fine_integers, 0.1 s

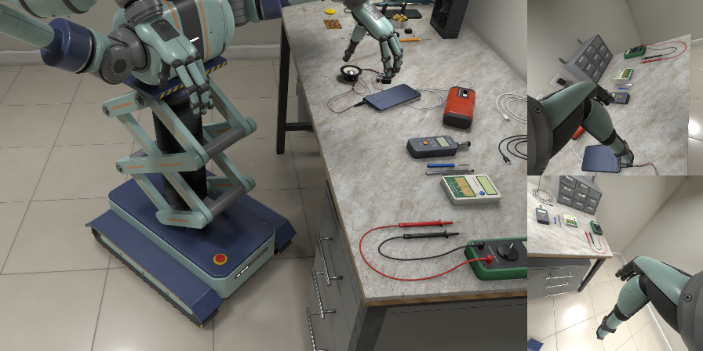R 432 -312 531, 0 0 -100, 100 0 0, 96, tips 15 -12 123, 21 106 124, 4 106 125, -13 107 122. L 565 136 458, 0 0 -100, -100 0 0, 96, tips 15 12 123, 21 -106 124, 4 -106 125, -13 -107 122. Camera 1011 -787 975, -48 58 -66, 77 64 2
43150,-31151,53094,-22195,-22229,20,9600,1492,-1201,12307,2112,10563,12425,393,10631,12533,-1256,10666,12164,56474,13589,45804,-22239,22176,42,9600,1508,1199,12309,2107,-10565,12424,400,-10619,12530,-1251,-10690,12154

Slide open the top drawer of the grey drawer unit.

42464,-32015,50721,-21841,-22857,-629,9231,1492,-501,12407,2112,9863,12525,393,9931,12533,-1256,9966,12163,56482,13535,45836,-22235,22181,25,9600,1508,1199,12309,2107,-10565,12424,400,-10619,12530,-1251,-10690,12154
